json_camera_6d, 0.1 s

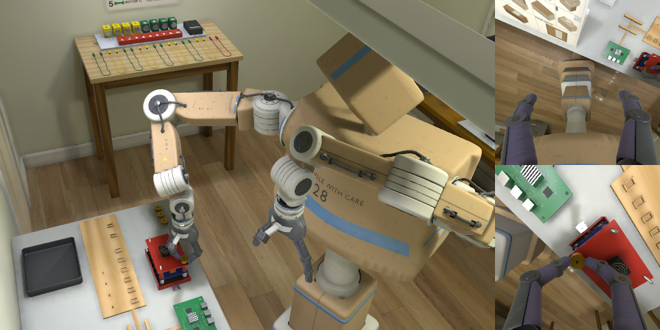R -189 276 1524, -5 78 63, -94 -24 23, 20, tips 0 -18 146, 0 19 146. L 76 207 1129, -5 78 62, -75 -44 50, 126, tips 0 75 146, 0 -74 147. Base. Camera 2095, 5 -78 -62
{"right": {"position": [-0.189, 0.276, 1.524], "rotation": [-0.329, 0.579, -0.747, -0.943, -0.244, 0.226], "gripper": 0.020, "thumb": [0.000, -0.018, 0.146], "index": [0.000, 0.019, 0.146]}, "left": {"position": [0.076, 0.207, 1.129], "rotation": [-0.665, 0.442, -0.602, -0.746, -0.444, 0.497], "gripper": 0.126, "thumb": [0.000, 0.075, 0.146], "index": [0.000, -0.074, 0.147]}, "base": [0.000, 0.000, 0.000]}

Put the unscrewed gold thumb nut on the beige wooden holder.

{"right": {"position": [-0.189, 0.266, 1.517], "rotation": [-0.334, 0.577, -0.745, -0.941, -0.246, 0.231], "gripper": 0.006, "thumb": [0.000, -0.013, 0.144], "index": [0.000, 0.011, 0.144]}, "left": {"position": [0.076, 0.207, 1.129], "rotation": [-0.665, 0.441, -0.603, -0.746, -0.444, 0.497], "gripper": 0.126, "thumb": [0.000, 0.075, 0.146], "index": [0.000, -0.074, 0.147]}, "base": [0.000, 0.000, 0.000]}
